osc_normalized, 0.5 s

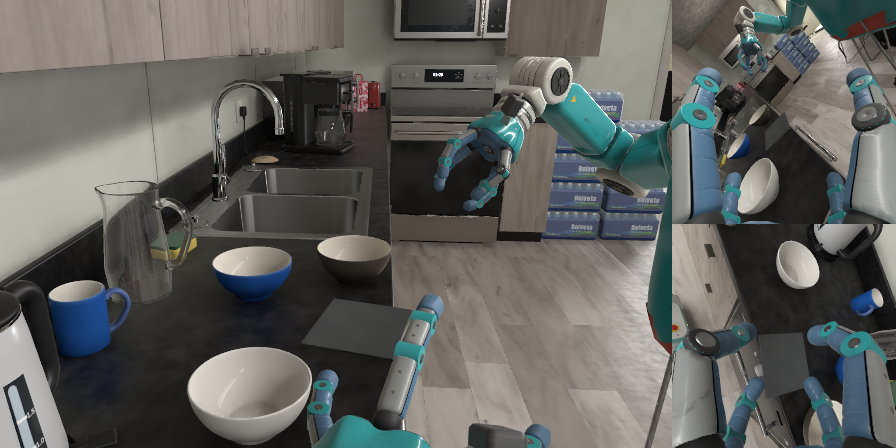R 320 -360 259, 58 44 -68, 56 -83 -5, 63, tips 0 -40 123, 36 0 124, 0 36 124, -36 0 124. L 400 103 221, -35 -93 -7, -94 35 1, 126, tips 0 73 123, 73 0 123, 0 -73 123, -73 0 123. Camera 433 417 456, 8 -95 -31, -100 -8 0

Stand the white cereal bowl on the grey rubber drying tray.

[0.318, 0.336, -0.405, -0.278, -0.263, 0.367, 0.17, 0.000, 0.051, -0.001, -0.002, 0.000, -0.003, 0.000, -0.002, -0.003, 0.002, 0.000, -0.003, 0.000, 0.000, 0.000, 0.000, 0.000, 0.000, -1.00, 0.000, 0.000, 0.000, 0.000, 0.000, 0.000, 0.000, 0.000, 0.000, 0.000, 0.000, 0.000]
